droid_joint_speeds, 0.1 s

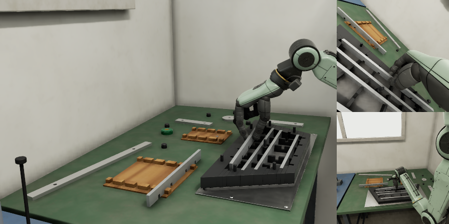R joints -17 -2 122 -15 -84 15, 537 93 69, 3 -7 -100, 100 -5 4, 3, tips 20 45 149, 31 68 150, 8 66 150, -14 52 67. Torso joints 726. Base. Camera 426 1174 417, 31 -92 -25, -95 -31 -4

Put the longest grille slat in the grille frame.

[-0.03, 0.03, -0.05, 0.02, 0.05, 0.06, 1.00, 0.000, 0.000, 0.000, 0.000, 0.000, 0.000, 0.000, 0.000, 0.000, 0.000, 0.000, 0.000, 0.000, 0.000, 0.000, 0.00]
